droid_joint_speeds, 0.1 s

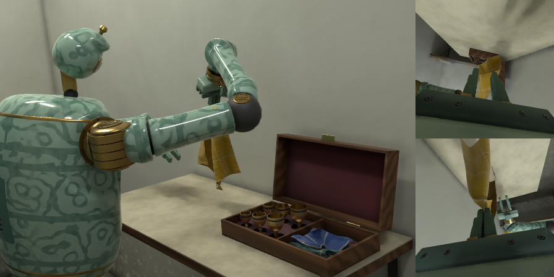R joints 107 30 -65 94 131 -101 19, 532 -46 341, 18 52 -84, -98 20 -9, 2. L joints 72 59 -67 97 152 -70 -53, 507 172 156, 0 -88 -47, 100 0 1, 25. Torso joints 263. Base. Camera -420 -1295 586, 58 79 -21, 79 -61 -8

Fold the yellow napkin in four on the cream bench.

[0.06, 0.00, 0.09, -0.04, 0.29, -0.18, -0.29, 1.00, 0.00, 0.00, 0.00, 0.00, 0.00, 0.00, 0.00, 0.77, 0.000, 0.000, 0.000, 0.00]
